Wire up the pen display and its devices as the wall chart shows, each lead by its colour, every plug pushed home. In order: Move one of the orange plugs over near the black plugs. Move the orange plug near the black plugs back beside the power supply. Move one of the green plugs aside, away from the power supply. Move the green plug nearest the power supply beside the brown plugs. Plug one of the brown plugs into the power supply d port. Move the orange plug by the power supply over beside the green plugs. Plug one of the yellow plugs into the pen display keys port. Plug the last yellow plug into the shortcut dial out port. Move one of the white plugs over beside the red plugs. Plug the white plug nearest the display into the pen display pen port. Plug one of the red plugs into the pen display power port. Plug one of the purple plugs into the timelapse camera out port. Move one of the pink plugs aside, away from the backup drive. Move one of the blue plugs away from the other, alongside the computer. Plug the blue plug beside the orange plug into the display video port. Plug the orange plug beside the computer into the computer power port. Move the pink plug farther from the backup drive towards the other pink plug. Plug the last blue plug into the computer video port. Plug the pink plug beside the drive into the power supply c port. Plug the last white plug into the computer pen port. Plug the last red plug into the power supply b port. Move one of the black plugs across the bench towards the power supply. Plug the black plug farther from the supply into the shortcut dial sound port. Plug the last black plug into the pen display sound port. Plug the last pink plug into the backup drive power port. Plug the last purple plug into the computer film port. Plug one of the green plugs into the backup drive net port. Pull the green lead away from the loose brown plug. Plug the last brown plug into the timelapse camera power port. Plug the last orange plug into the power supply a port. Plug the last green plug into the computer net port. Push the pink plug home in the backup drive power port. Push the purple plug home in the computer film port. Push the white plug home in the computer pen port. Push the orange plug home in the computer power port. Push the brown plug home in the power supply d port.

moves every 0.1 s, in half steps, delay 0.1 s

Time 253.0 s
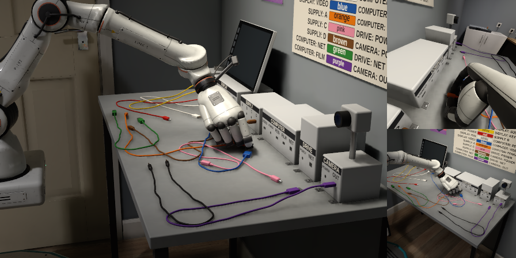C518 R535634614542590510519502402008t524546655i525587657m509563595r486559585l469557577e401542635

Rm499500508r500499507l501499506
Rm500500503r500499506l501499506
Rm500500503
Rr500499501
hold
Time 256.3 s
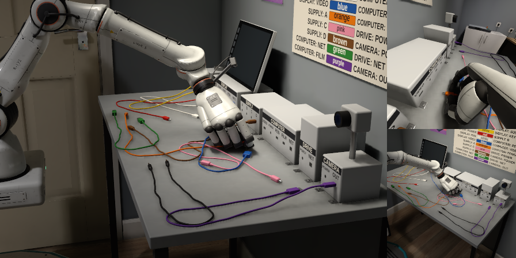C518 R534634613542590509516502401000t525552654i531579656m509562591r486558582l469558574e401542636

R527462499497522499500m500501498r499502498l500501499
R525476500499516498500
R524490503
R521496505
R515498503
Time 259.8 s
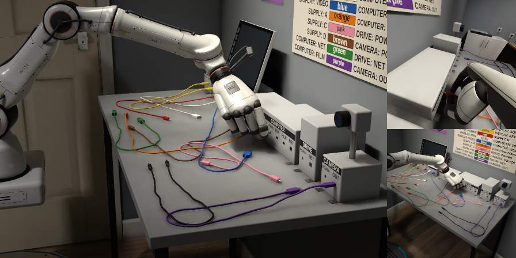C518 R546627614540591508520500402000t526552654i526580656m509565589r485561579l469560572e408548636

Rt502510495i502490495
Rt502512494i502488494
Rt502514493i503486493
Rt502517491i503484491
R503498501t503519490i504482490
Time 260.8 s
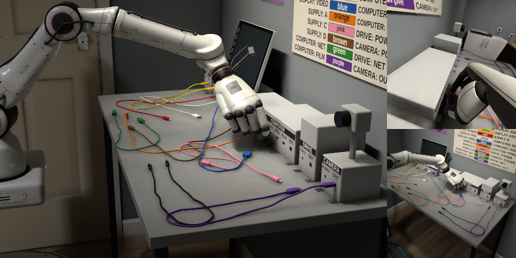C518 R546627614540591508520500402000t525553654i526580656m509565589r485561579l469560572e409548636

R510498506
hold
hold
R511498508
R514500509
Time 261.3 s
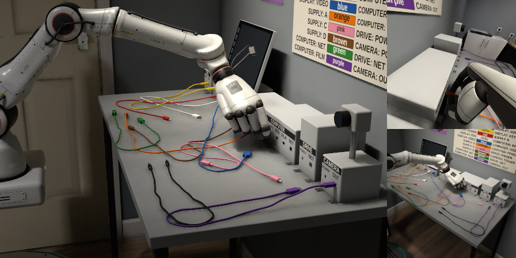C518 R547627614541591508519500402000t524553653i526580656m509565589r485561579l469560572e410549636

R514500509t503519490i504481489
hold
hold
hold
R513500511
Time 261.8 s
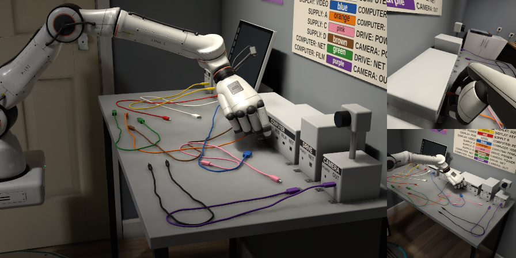C518 R548627614541591508519500402000t522554653i526580656m509565589r485561579l469560572e410549636

R517500514
hold
hold
hold
R510498510
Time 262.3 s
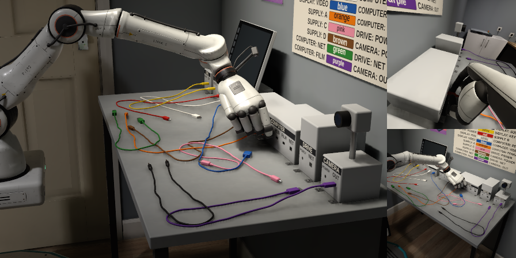C518 R549627615541591508519500402000t521554652i526581656m509565589r485561579l469560572e411550637

R513498511
hold
hold
R505498504t504514494i503484492
R500498500t502505498i501494498l500500501
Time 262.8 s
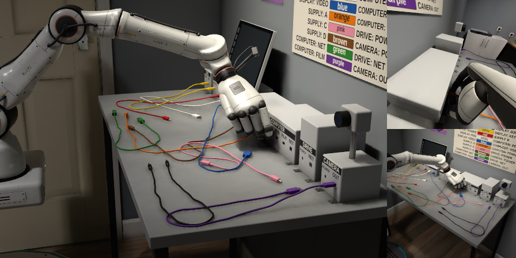C518 R549627615541591508519500402000t521554653i526580656m509565589r485561579l469560572e411550637

R500498500t500499500i500501500l500500501
Rl501500500
Rt500498500i500502500l501500500
Rt500498500i500502500
Rt500497500i500503500
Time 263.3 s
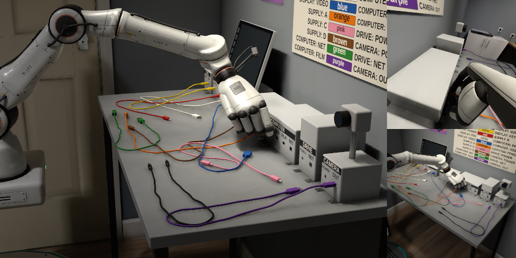C518 R549628615541591508520500402002t521551653i526584656m509565589r485561579l468560572e411550637

hold
Rt501498500m500499503r500499502l500499502
Rt502498501m500498509r500498506l501498503
Rt503498501m500497511r501495507l501497508
Rt502498501i499501500m500498510r500498508l501499504
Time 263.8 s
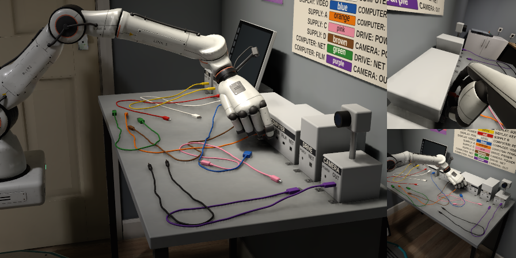C518 R549628615540591508520500402005t523548654i526586656m509562597r486559584l469557576e411550637

Rm500500503l501498507
Rt501499501m500500503r500500506l501499506
R492490498m500500503r500500503l501498504
R469460494m500500503r500500503l501500502
R441434488m500501503r500500502
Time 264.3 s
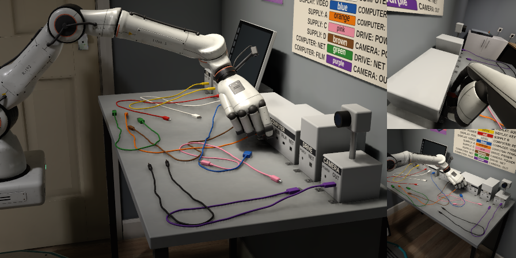C518 R547625614540591508520500402007t524546655i525587657m509561604r486557592l470555584e408547636

R415438485502504499500
R399462486502512499500
R394480493500524500500
R394486501501534502500
R394492505501540502500
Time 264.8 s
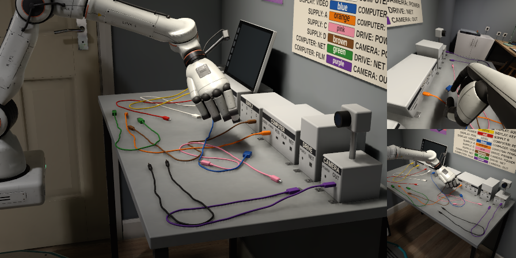C518 R521614611544590502504500400007t524546655i525587657m509562605r486557594l470556584e387534636

R392494506499544503500
R393496508500544504500
R396496509500544504500
R396496509500546504500
R396496509500546504500
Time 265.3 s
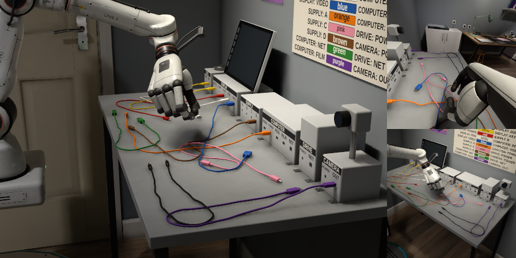C518 R492612612541590485465501406007t524546655i525587657m509562605r486557594l470556584e375530638

R395496507502546504500
R405496506501540502500
R443500504500524504500
R480502501500510504500
hold
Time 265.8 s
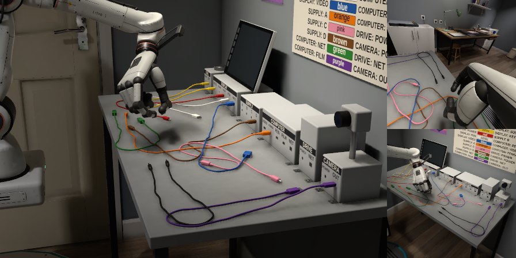C518 R473612612535590475441501419007t524546655i525587657m509562605r486557594l470556584e369529638

hold
hold
hold
B502496500
B508485500
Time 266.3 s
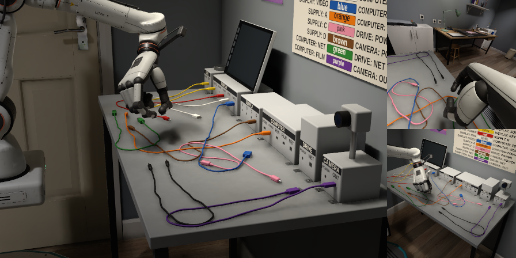C518 R473612612534590475440500420007t524546655i525587657m509562605r486557594l470556584e370529637

B516472501
B522461501
B525454501
B526452501
B524455501
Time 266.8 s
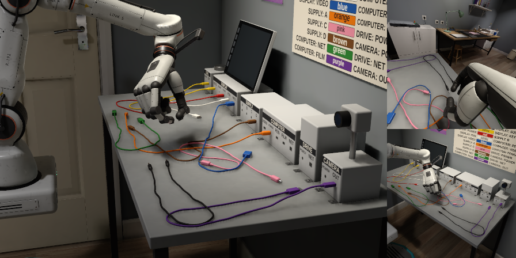C518 R489612595534590475441500419007t524546655i525587657m509562605r486557594l470556584e387529620

B520464500
B514475500
B506489500
hold
hold
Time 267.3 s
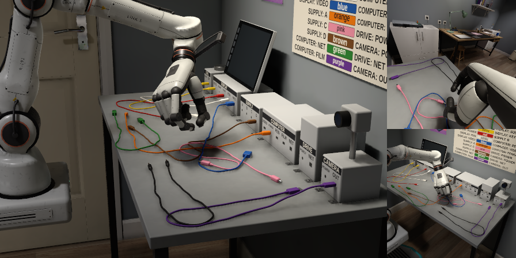C518 R498612585534591475441500419007t524546655i525587657m509562605r486557594l470556584e395529610

hold
hold
hold
hold
R499524498
R499548498
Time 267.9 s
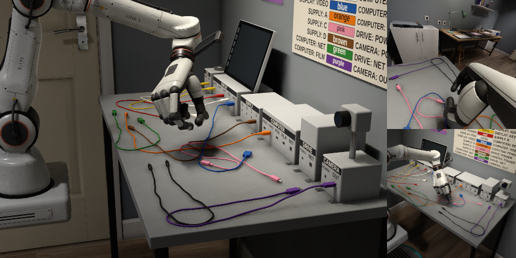C518 R498612585534590475441500419007t524546655i525587657m509562605r486557594l470556584e396529610

R499548498
R499532498500500500500
R499516498
hold
hold
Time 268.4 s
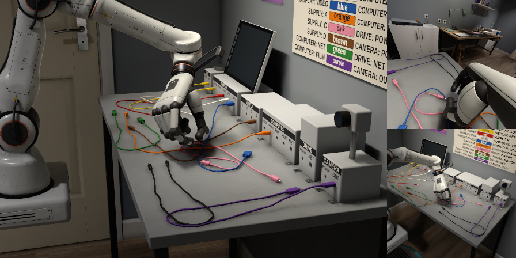C518 R498622585534591475441500420007t524546655i525587657m509562605r486557594l470556584e398530611

R498498501
hold
hold
R498498501
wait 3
R520520478502502499500t500501500i500499500
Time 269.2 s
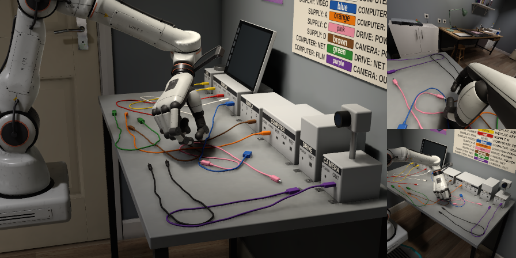C518 R498622585534591475441500420007t524546655i525587657m509562605r486557594l470556584e398530611

R541538458504502498500
R541544458
R525536471501500497500
R512530484
R505526493
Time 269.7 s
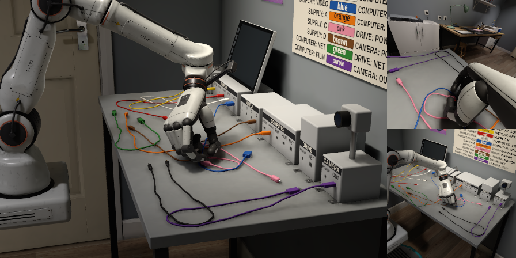C518 R506632577534591476439502420006t525547655i525587657m509562605r486557594l470556584e408533610

R501518497
R498514501
R498508501
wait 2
Rt500504500i500496501
Ri500501501
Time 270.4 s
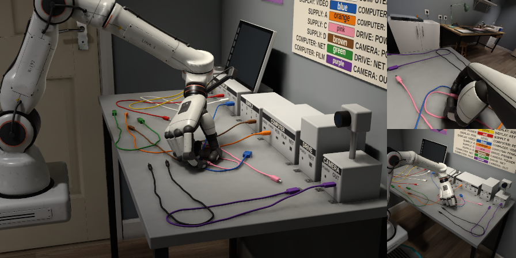C518 R507635577535590476440502420006t525547655i525586656m509562605r486557594l470556584e409533610

Rt500504500
Rt500503500
Rt499503500
Rt500503500i499501501
Rt500503500
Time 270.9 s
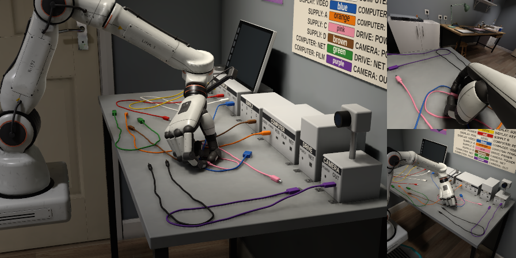C518 R507635577535590476440502420000t524553655i526587656m509562605r486557594l470556584e409533610

Rt500503500
Rt500503500
Rt500502498i500498500
Rt501510494i501490496m500500496r500500497l500500497
Rt502517490i503483492m500499495r500500496l501500496
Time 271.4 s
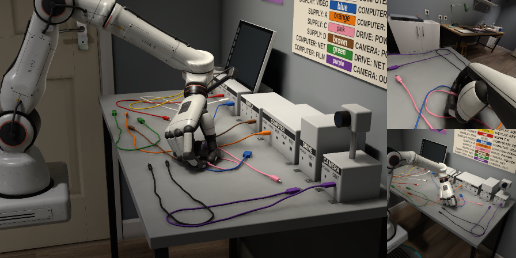C518 R507635577535590476440502420000t525556654i525587655m509562605r486557594l470556584e409533610

Rt503519489i504481491r500500496l501501496
Rm500500495r500500496l501501496
Rm500500495r500500496
Rr500501496l501501497
Rm500500496r500501496l500501497
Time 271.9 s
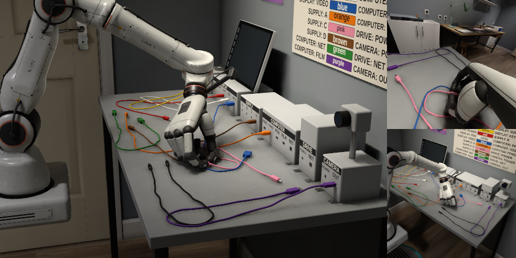C518 R506635577535590476439502420000t525557654i528585655m509561597r486557587l470557578e409533610

Rm500500496r500501496l500501497
hold
Rm500501496r499501497l500501497
hold
Rm500502498r500502498l500501498
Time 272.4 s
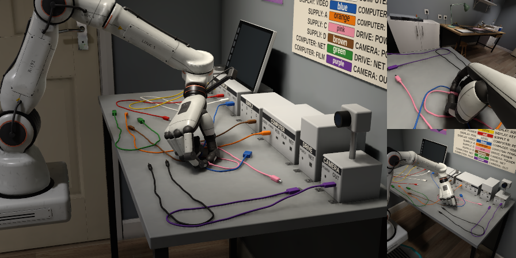C518 R506635577535590476439502420000t525557654i528585655m509562591r486558581l469558573e409533610

hold
hold
Rm500501499r499502499
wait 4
R499490498
R499480498
R500474500
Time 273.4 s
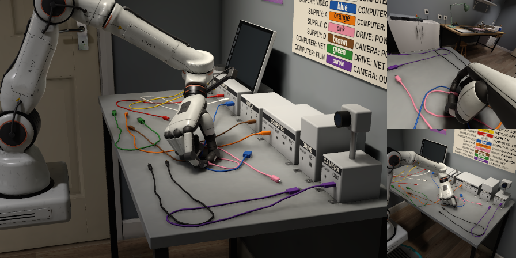C518 R506634577535590476440502420000t525557654i528584655m509564589r485561580l469559572e408533610

R500472500
hold
R499494498
hold
R497498499
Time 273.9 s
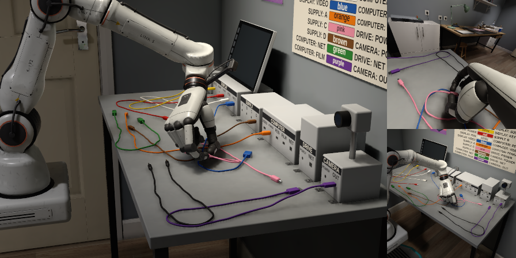C518 R507630577535591476440502420000t525557654i528584655m509564589r485561580l469559572e407532610

R497498499500498500500
R496496493500486500500
R494494485500472500500
R491492480502464499500
R492492481502462499500
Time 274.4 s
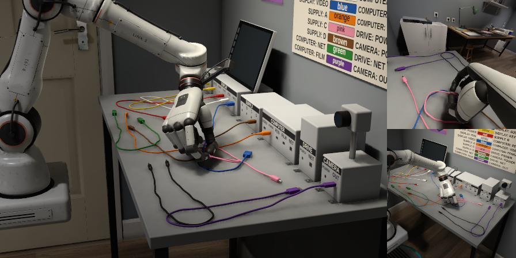C518 R506629575539591483455502411000t525557654i528584655m509564589r485561580l469559572e399530609

R492492481500464500500
R493492483500464500500
R493492483499464498500
R492492481499464498500
R492492481500464500500
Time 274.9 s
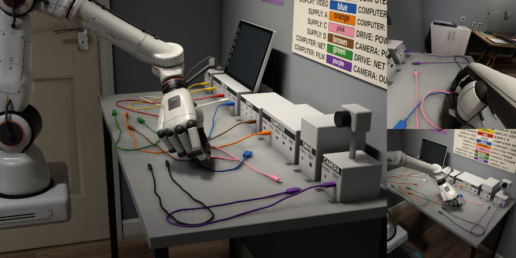C518 R505628571542591497488503401000t525557654i528584655m509564589r485561580l469559572e384527606

R494492480500464500500
R496492480500464500500
R497494481499464498500
R499496482499464498500
R501500481500464500500
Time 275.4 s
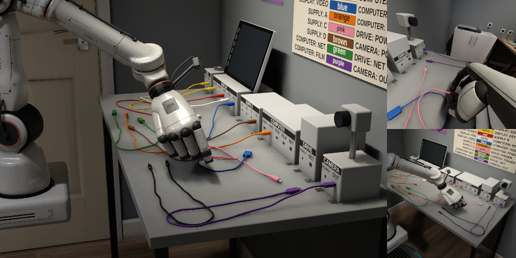C518 R504627567540591512522503403000t525557654i528584655m509564589r485561580l469559572e375527607

R505500479500464500500
R503498480500466500500
R504498482501470497500
R503498485501474497500
R504498486499476498500
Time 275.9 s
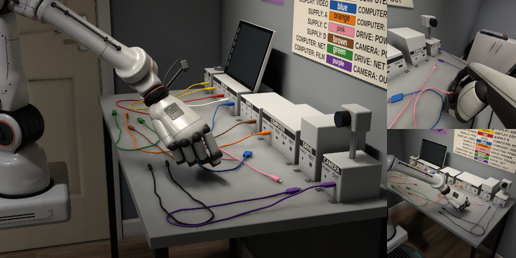C518 R505627563535591524551503414000t525557654i528584655m509564589r485561580l469559572e375527607

R504498486499478498500
R504500486500480500500
R502500487500478500500
R502500487502476499500
R504500486502476499500
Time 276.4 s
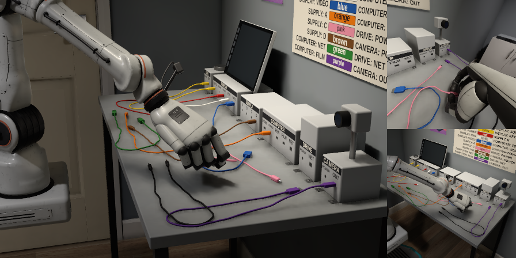C518 R506627559529591530568503427000t525557654i528584655m509564589r485561580l469559572e379527605

R506500486499474498500
R506498486499470498500
R506500486502466499500
R510502485502464499500
R513502486501462497500
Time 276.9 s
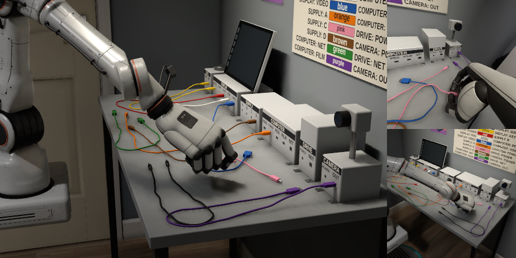C518 R508627556519591537586503449000t525557654i528584655m509564589r485561580l469559572e388528598

R514502488502464499500
R512502489502464499500
R513504491500464500500
R515504490500464500500
R515502490502464499500
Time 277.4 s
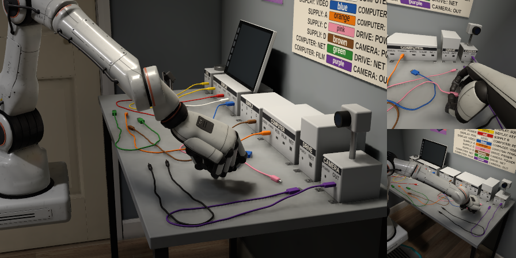C518 R512628553505591541598502482000t525557654i528584655m509564589r485561580l469559572e400532587

R515502490502464499500
R514502492502466499500
R514504492502464499500
R516504491501464502500
R519506492501466502500
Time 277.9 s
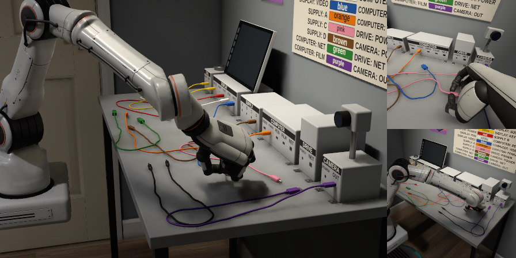C518 R515629551491591541599502517000t525557654i528584655m509564589r485561580l469559572e413541576

R521508498502466499500
R522510499502466499500
R522512499500466500500
R522516499501468502500
R515516499501478502500
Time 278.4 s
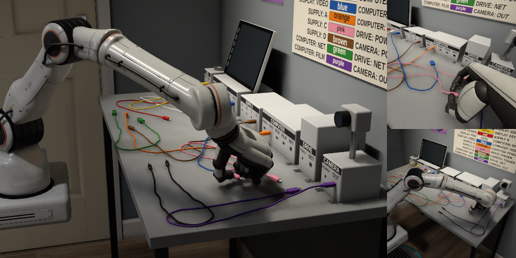C518 R521633549478591536588503547000t525557654i528584655m509564589r485561580l469559572e427555567

R507516496500488500500
R501508497502496499500
hold
hold
Rt503515492i501485493
R497500499t501506497i500494497
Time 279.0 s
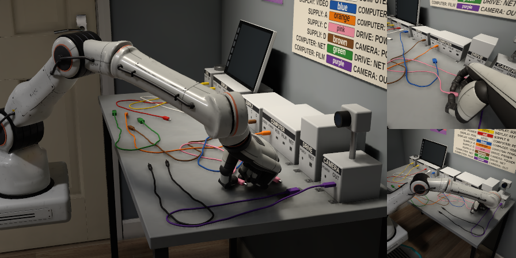C518 R522635549476590535585502552000t525557654i528585655m509564589r485561580l469559572e431559565

Rt500499500i500501500
hold
Rt500498500i500502500
Rt500497500i500502500
Rt500496500i500503500
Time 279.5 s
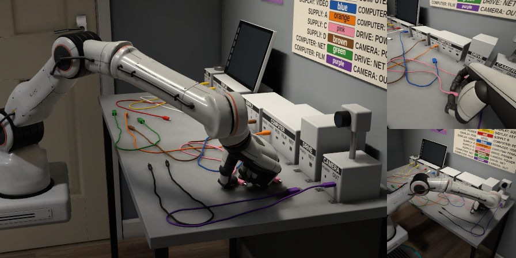C518 R522635548476590535585502552000t525556654i528587655m509564589r485561580l469559572e431559565

Rt499496501
Rt499496501
hold
Ri500499500r501500500l499500500
R498496501t499495501i500499500m500500501r501500501l499500501
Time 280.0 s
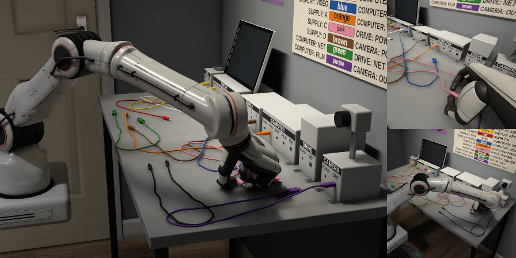C518 R522635548476590535585502552004t525552653i528589655m509564589r485561580l469559572e431559565

R498460505499502498500t499487502i498503500m500499507r500500504l500499502
R499414512499506498500t499486502i497503501m500499508r500499506l501497507
R505404534499522498500t500494500m500500508r500495507l501498505
R509434559500540500500t501500500m500500508r500497508l502498507
R511460576500550500500t501503499m500499507r499500505l502499506
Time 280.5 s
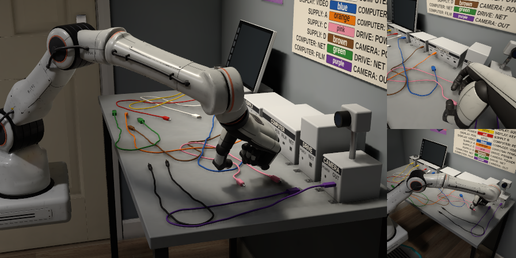C518 R523620553481591538591502542017t524539655i525592656m509564598r486558587l469557578e423548573

R511476583499556498500m500498506r499501504l501499505
R512492586498560496500t500501500m500499502r500500503
R513502591497562495500m500500501l500500501
R512514582498556496500r500499502
R509522572498548496500r500499501
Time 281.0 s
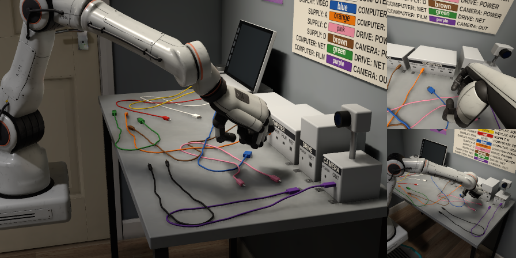C518 R528617576503591542599501490014t524542655i525592656m509562605r486558593l470555584e403532594

R508524557498538496500
R505518543498528496500
R503512526499516498500
R501504511497506499500
hold
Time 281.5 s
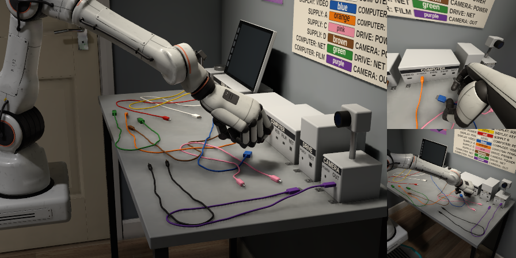C518 R531622588516591539593500463014t524542655i525592656m509562605r486557594l470555584e397529600

hold
R499504503500500500500
R505528518500500504500
R513552532501500506500
R512556527500500504500
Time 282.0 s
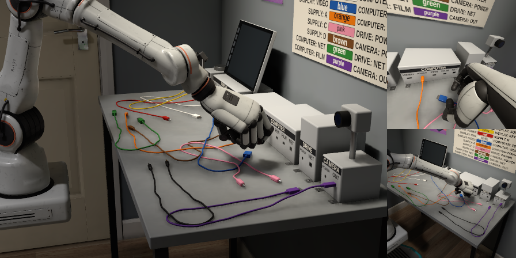C518 R532626590514591539593502463014t524542655i525592656m509562605r486557594l470555584e400530600

R505542513
R499526503
R498520501
hold
hold
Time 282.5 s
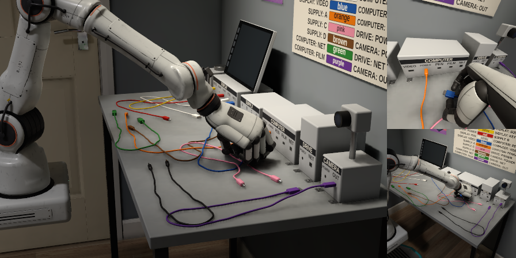C518 R533635593513591539593502463014t525542654i525591656m509562605r486557594l470555584e403531599

Rt500502500i500498501
Rt500504500i500496501
hold
Rt499504500i500496501
Ri500496501
Ri500496501
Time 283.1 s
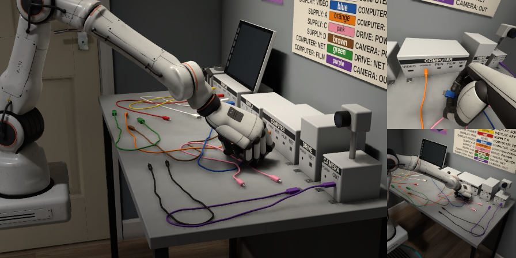C518 R533635593513591539593502463006t525546654i525585656m509562605r486557594l470555584e403531599

Rt500501499i500497499r500500499
Rt501510495i502489495m500500497r500501496l501501498
Rt502519492i503482491m500499495r500500496l501501496
Rt502521491i504481490r500500496
Rm500500495r500500496l501501496
Ri503480490m500500495r500500496l501501497
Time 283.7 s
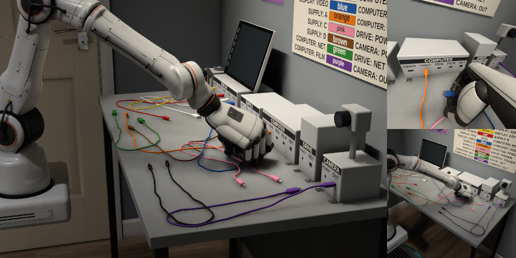C518 R533635593513591539593502463003t525549653i527584656m509561600r486557589l470556580e403531599

R498504501i501480489r500501496l500501497
Rm500500496r500501496l500501497
Rt503520491m500500496r500501496l500501497
R496500502501502502500
R495468507501506502500m500501497r499501497l500501497
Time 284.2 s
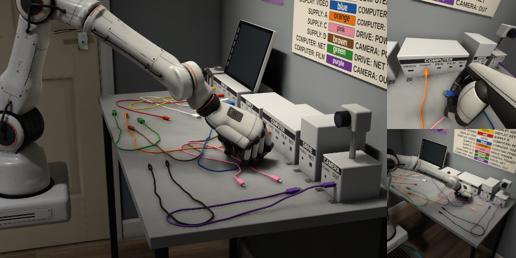C518 R533635593514591538593502463003t524549654i526584656m509562593r486558583l470558575e403531599

R493436513500510500500
R491436516499518498500t503518492i504481490m500502498r499502498
R489464522497524499500t503520491i504479489m500502498r500502498
R489480526497524499500l500500499
R491484525499524498500r500502499
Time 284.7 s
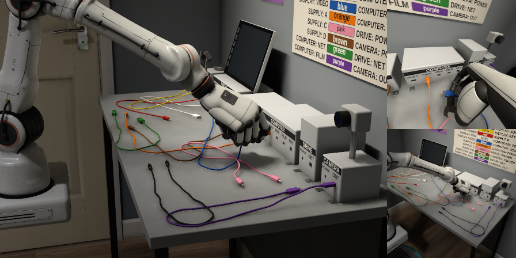C518 R531624597520591536586501449004t525549654i529584657m509564589r486560580l469559573e393528604

R490486524499522498500
R490490524499522498500
R488492525499524498500
R491494525497524499500
R488496529497528499500
